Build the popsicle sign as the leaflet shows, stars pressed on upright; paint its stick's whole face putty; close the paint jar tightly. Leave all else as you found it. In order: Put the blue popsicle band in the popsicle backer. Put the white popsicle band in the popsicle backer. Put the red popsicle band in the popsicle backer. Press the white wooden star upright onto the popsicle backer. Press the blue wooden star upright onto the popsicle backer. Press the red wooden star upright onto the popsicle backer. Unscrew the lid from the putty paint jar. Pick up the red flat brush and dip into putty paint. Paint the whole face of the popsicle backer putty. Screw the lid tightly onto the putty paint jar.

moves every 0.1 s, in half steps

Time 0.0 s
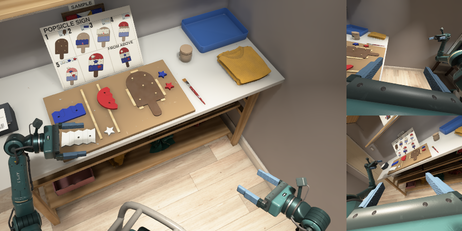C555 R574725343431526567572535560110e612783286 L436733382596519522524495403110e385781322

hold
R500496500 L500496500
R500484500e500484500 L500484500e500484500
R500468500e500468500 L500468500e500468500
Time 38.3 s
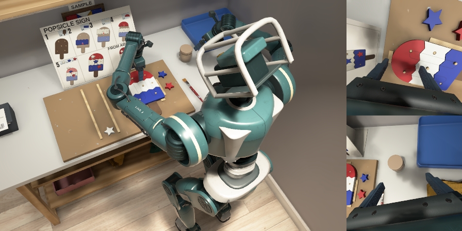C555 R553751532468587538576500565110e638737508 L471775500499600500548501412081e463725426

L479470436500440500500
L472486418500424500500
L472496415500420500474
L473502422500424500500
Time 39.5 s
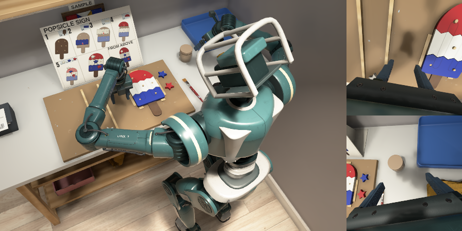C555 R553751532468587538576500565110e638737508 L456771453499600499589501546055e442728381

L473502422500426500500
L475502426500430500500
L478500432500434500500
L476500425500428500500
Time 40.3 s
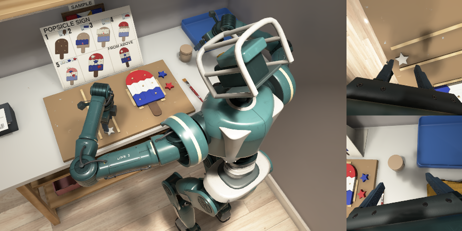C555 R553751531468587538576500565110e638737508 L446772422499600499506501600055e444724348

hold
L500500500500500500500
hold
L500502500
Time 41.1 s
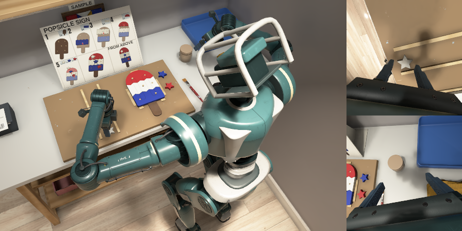C555 R553751531468587538576500565110e638737508 L447779421500600500501500600055e445725346

L504534499
L500526500
L500514500
L500504500499502499460
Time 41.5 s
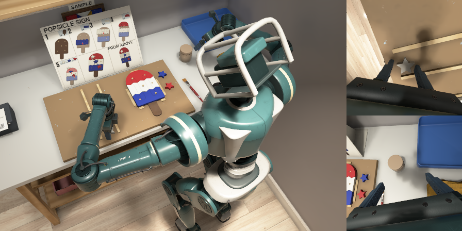C555 R553751532468587538576500565110e638737508 L447784420500600500501500600055e445726345

L500500500500502500460
L500500500500500500460
L500500500500500500460
L500500500500500500490
L500500500500500500490
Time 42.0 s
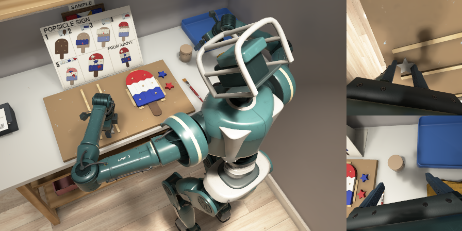C555 R553751532468587538576500565110e638737508 L447784420500600499502501600039e445726346

L500496500500500500490
L500472500
L501450507500504500500
L508452537500520500500
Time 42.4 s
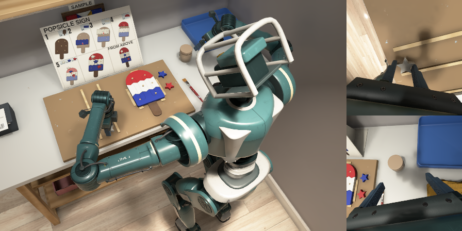C555 R553751532468587538576500565110e638737508 L447780421500600499502501600039e445725346

L517466571500536500500
L524482598500550500500e480514605
L526494612500560500500
L526500617500564500500
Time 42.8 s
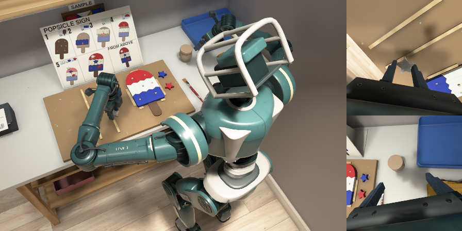C555 R553751531468587538576500565110e638737508 L452773440501600499537501593039e441728367

L526502617500564500500
L528502619501564501500
L528502616501562501500
L528500616501562501500
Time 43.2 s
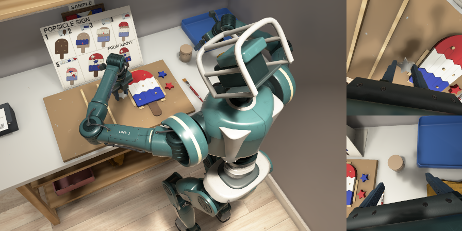C555 R553751531468587538576500565110e638737508 L457774465500600498576501565039e444730393

L528502616501564501500
L525502613503562500500
L524502606503556500500
L517510579501542501500
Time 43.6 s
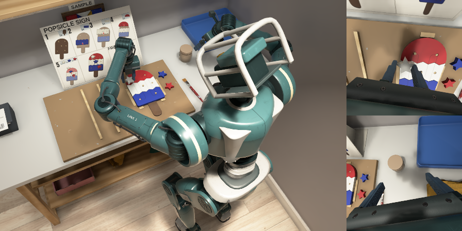C555 R553751532468587538576500565110e638737508 L463774489500600498597501525039e455727416

L510518547501526501500
L501516518
hold
hold
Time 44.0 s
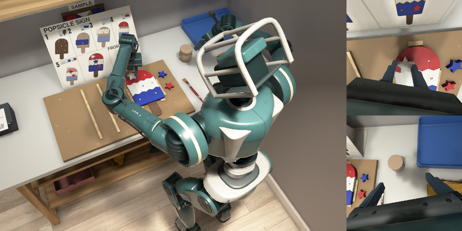C555 R553751531468587538576500565110e638737508 L464776496499600499599501514039e459727421

hold
L501506499501496499500
L504514499501494499500
L504516499
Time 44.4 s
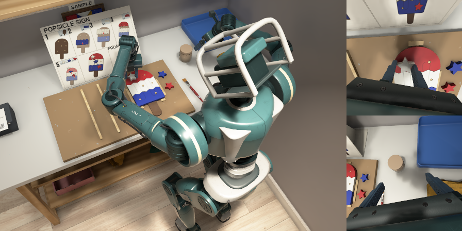C555 R553751531468587538576500565110e638737508 L465778495500600500599500516039e459728421

L501514499
L500516500
L500520500
L500528500
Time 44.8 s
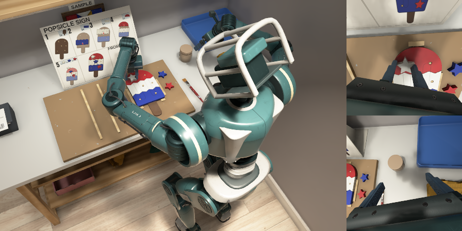C555 R554751531468587538576500565110e638737508 L465780495500600500599500516039e459729421

L499536499
L499538499
L499534499
L499520499
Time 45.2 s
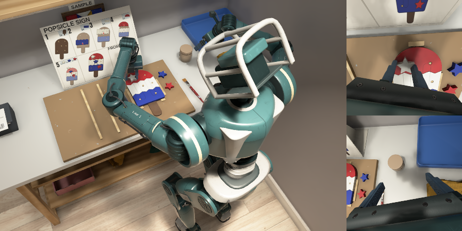C555 R554751531467587538576500565110e638737508 L465780496500600501599500516039e459729421

L499504499
L499500499
L500496500
hold
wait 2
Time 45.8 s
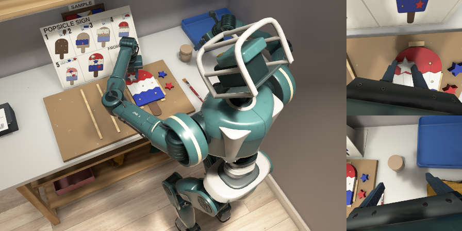C555 R553751532468587538576500565110e638737508 L465780496499600500599501516039e459729421

L500500500
L501502499499500499511
hold
hold
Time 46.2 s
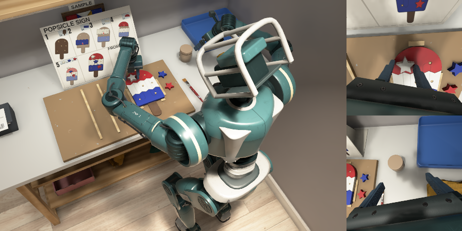C555 R553751532468587538576500565110e638737508 L465780495500600500599500516050e459729421

hold
L500496500
L500474500
L508454503
L540458511500504500500
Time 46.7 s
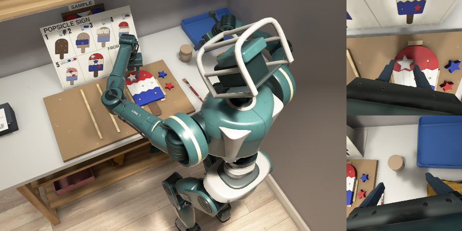C555 R553751531468587538576500565110e638737508 L466775496500600500599500517050e459727421

L573474523500508500500
L596490529500510500500
L606502533500512500505
L609508533500512500500
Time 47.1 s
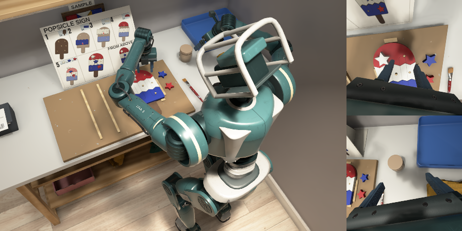C555 R553751531468587538576500565110e638737508 L484772501500600500600500509055e466725429

L605506532500512500500
L581504524500508500500
L557502517500506500500
L527502507
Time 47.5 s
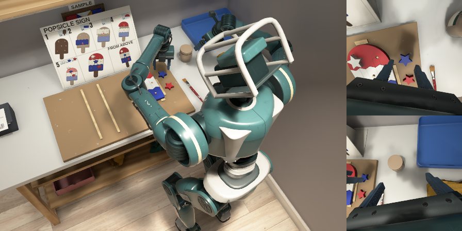C555 R553751532468587538576500565110e638737508 L502773507499600499600501503055e477725437

hold
hold
hold
L499518499499500499500
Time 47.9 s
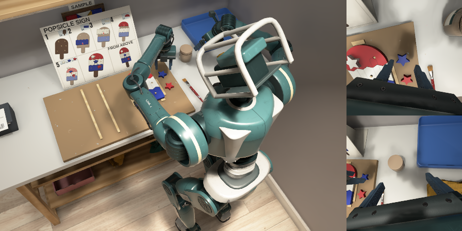C555 R553751531468587538576500565110e638737508 L503773507499600500600501502055e477725437

L499534496
L500540494499498499500
L500538494
L500532497
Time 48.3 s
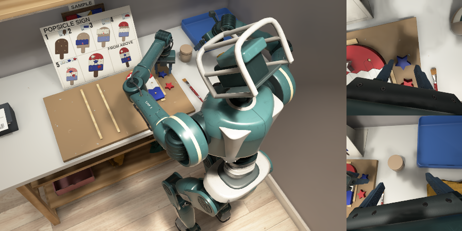C555 R553751532468587538576500565110e638737508 L503779506500600499600500503055e477729436

L500522500
L500512500
L500504500499500501460
L500500500499500501460
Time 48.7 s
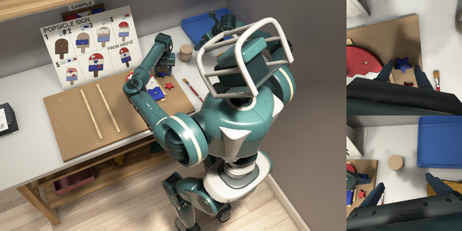C555 R553751531468587538576500565110e638737508 L503784506500600498600500503052e477731436

L500500500500500500460
L500500500500500500460
L500500500500500500490
L500500500500500500490
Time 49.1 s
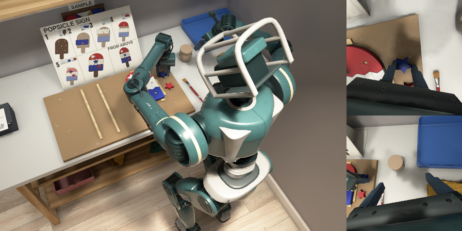C555 R553751532468587538576500565110e638737508 L503784506500600498600500503039e477731436

L500496500500500500490
L500478500
L497458497500502500500
L480452483500512500500
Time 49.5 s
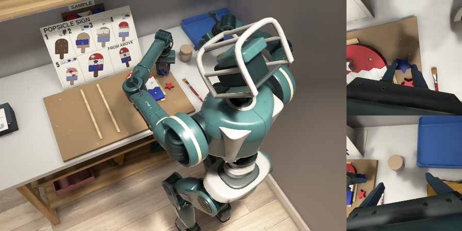C555 R553751532468587538576500565110e638737508 L503778505500600498600500501039e477728436

L462458464500526500500
L441476446501538499500
L430494432501546499500
L425502428500548500500
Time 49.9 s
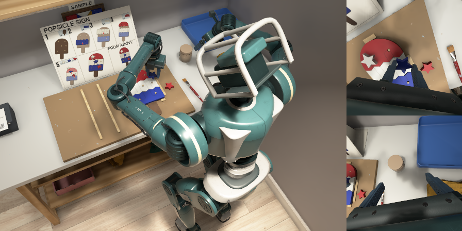C555 R553751532468587538576500565110e638737508 L489773493500600500596500472039e463727426

L432504435499544501500
L454512456499532501500
L475518477500518500500
L490514490
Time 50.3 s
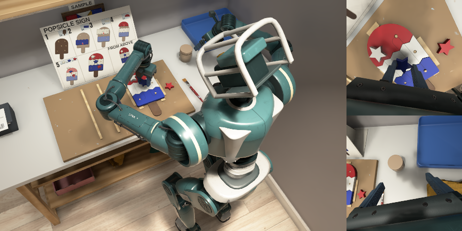C555 R553751532468587538576500565110e638737508 L481776484499600499588500453039e454728415

hold
L500500500
hold
L499502501500502500500
L497506503499506499500
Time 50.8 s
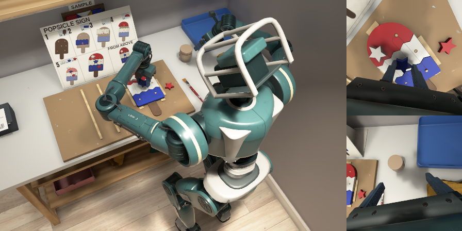C555 R553751531468587538576500565110e638737508 L480777484499600499588500452039e454728414

L496512501497508500500
L496514501499506501500
L499516501
L500518500
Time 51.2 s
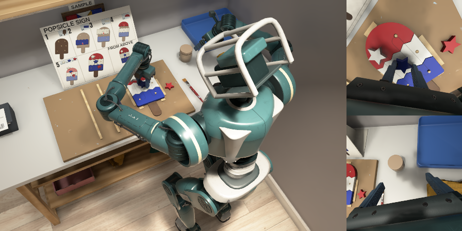C555 R553751531468587538576500565110e638737508 L480779484499600499586500449039e454729415

L500526500
L500536500
L499544499499500499500
L499546499
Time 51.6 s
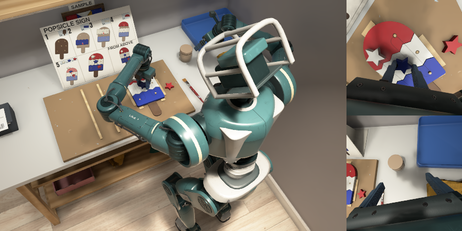C555 R554751531467587538576500565110e638737508 L480780484499600499586500449040e455730415

L499530501
L499514501
L499500501
L499494501
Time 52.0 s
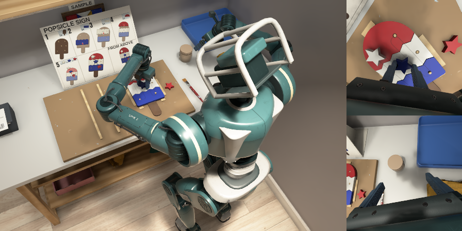C555 R553751532468587538576500565110e638737508 L480780484500600499586500449039e454730415

L499492501
hold
hold
hold
hold
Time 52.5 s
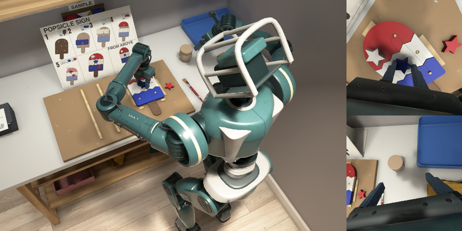C555 R553751532468587538576500565110e638737508 L480780484500600498586499449039e455729415

L500500500501500501511
hold
L500500500500500500500
hold
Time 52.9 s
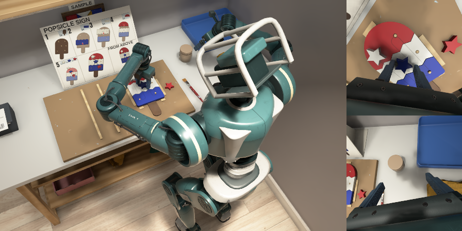C555 R553751531468587538576500565110e638737508 L480780484499600498586500449050e454729415

L501496501
L503472500
L513450501500496500500
L549458504500482500500
